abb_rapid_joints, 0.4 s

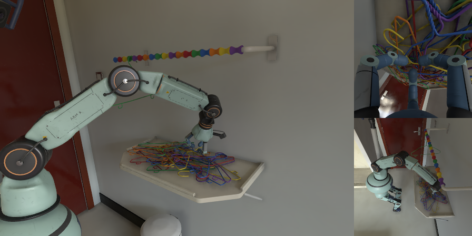R joints 33 45 66 36 71 133, 563 -226 76, 19 45 -87, -98 6 -19, 22, tips 0 -19 133, 16 9 133, -17 10 133. Torso joints 247. Base. Camera -210 -760 490, 74 62 -27, 62 -78 -7
MoveAbsJ [32.6,44.9,65.6,35.8,71.0,133.4], vmax, fine, tool0;
g_MoveTo 21.9;
Set_thumb [0.0,-18.9,132.7];
Set_index [16.2,9.3,132.6];
Set_middle [-16.6,9.6,132.5];
Set_torso [246.6];
Set_base [0.0,0.0,0.0];

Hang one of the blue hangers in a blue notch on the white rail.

MoveAbsJ [27.0,44.1,64.9,23.3,66.4,144.9], vmax, fine, tool0;
g_MoveTo 22.3;
Set_index [16.8,9.2,132.2];
Set_middle [-16.7,9.7,132.4];
Set_base [0.0,-0.1,0.0];
